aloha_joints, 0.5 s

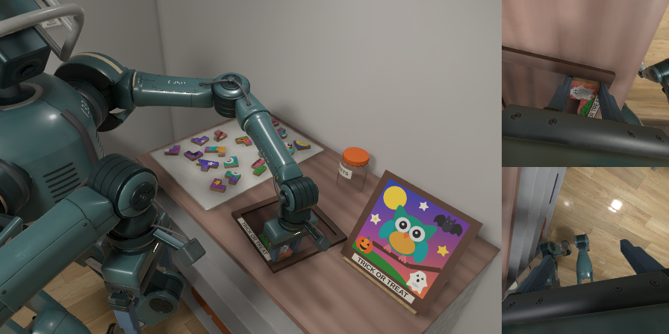R joints 116 58 -94 122 -68 98 -115, 354 -219 251, 0 0 -100, 0 -100 0, 110. L joints 90 13 -108 67 -82 82 4, 523 88 29, -11 12 -99, -76 -65 0, 44. Torso joints 294. Base. Camera 566 -532 756, -15 78 -61, 98 20 1
[1.562, 0.227, -1.890, 1.168, -1.437, 1.434, 0.062, 0.40, 2.030, 1.009, -1.636, 2.131, -1.190, 1.712, -2.000, 1.00, 0.294, 0.000, 0.000, 0.000]

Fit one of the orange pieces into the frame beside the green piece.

[1.554, 0.222, -1.894, 1.162, -1.442, 1.426, 0.063, 0.53, 2.030, 1.009, -1.636, 2.130, -1.190, 1.712, -2.001, 1.00, 0.294, 0.000, 0.000, 0.000]
